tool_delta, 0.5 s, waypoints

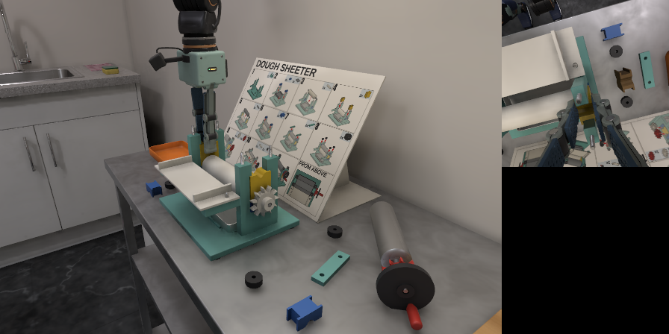R -99 240 697, 0 100 0, -55 0 84, 22. Base. Camera 1171, -1 40 92, 100 2 0

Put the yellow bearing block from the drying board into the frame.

R500500503500500500536 B500500500
